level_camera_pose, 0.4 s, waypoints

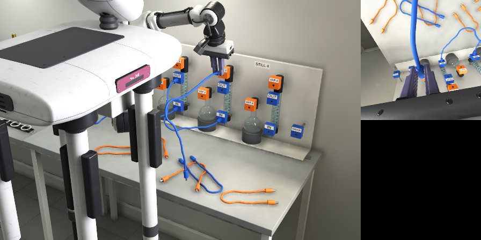R 138 565 1532, 14 96 23, -86 1 51, 14. Base. Camera 999, 0 44 90, 100 -1 0
R534641633514596523414501551014 B500500500

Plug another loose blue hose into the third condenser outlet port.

R534635632513597523414500550000
